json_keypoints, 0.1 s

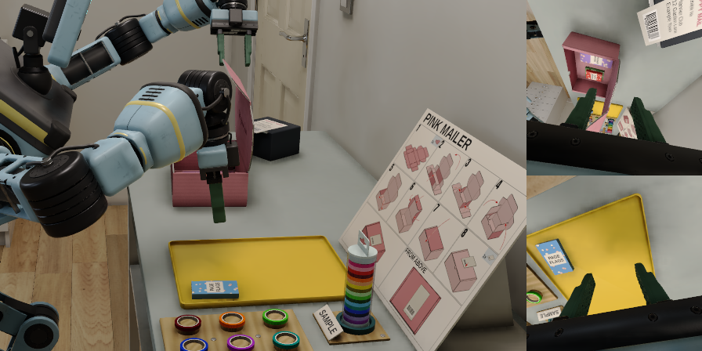R 508 -349 103, 14 -3 -99, 8 100 -1, 58. L 620 226 251, -3 -54 -84, 100 -4 -1, 51. Base. Camera 330 -1576 599, 19 92 -33, 98 -19 5
{"right": {"points": [491.5, -345.5, 221.6, 504.6, -387.6, 103.3, 511.2, -309.6, 102.2]}, "left": {"points": [622.9, 290.6, 352.0, 654.9, 224.9, 250.5, 584.4, 227.6, 251.1]}, "base": [0.0, 0.0, 0.000]}

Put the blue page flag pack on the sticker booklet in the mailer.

{"right": {"points": [490.8, -398.0, 217.7, 503.2, -440.9, 99.6, 510.2, -362.9, 98.0]}, "left": {"points": [623.0, 290.7, 351.9, 655.0, 225.0, 250.4, 584.5, 227.7, 250.9]}, "base": [-0.1, 0.0, 0.000]}
